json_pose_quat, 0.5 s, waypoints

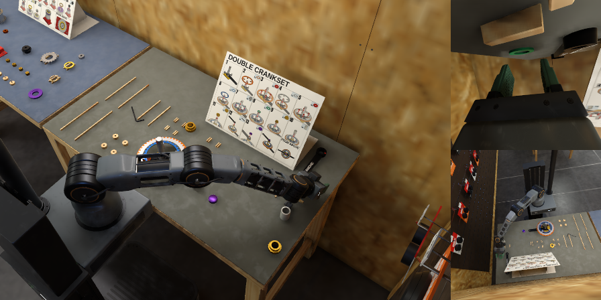R 605 -500 39, 77 -17 -61, 21 98 -1, 50. Base. Camera -278 -723 1273, 51 36 -78, 58 -82 0
{"arm": {"position": [0.605, -0.500, 0.039], "rotation": [0.438, 0.093, 0.893, -0.049], "gripper": 0.050}, "base": [0.000, 0.000, 0.000]}

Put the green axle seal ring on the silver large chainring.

{"arm": {"position": [0.605, -0.500, 0.019]}}
